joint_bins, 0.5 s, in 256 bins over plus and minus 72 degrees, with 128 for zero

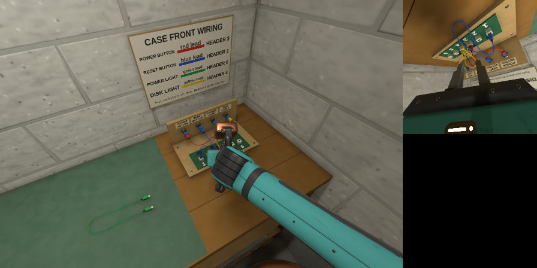R joints -28 -21 122 -39 45 61, 559 157 143, 74 -11 -67, 19 98 5, 28. Camera 161 283 658, 70 -10 -71, -19 -98 -5

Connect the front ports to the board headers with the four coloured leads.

103 147 113 127 170 177 64
